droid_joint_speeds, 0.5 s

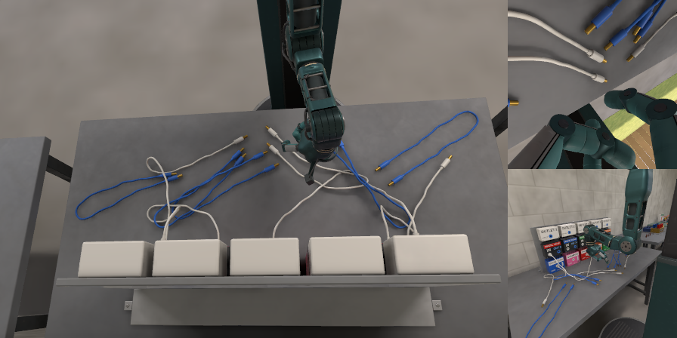R joints -6 -4 113 2 -109 140, 284 -31 864, -44 -44 -78, -53 -58 62, 35, tips 0 29 106, 20 12 152, -21 12 152. Torso joints 745. Base. Camera 685 -52 1799, -33 -10 -94, 2 99 -11

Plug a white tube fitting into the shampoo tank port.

[0.37, 0.01, -0.27, -0.01, 0.29, -0.14, 0.77, 0.000, 0.000, 0.000, 0.000, 0.000, 0.000, 0.000, 0.000, 0.000, 0.000, 0.000, 0.000, 0.000]
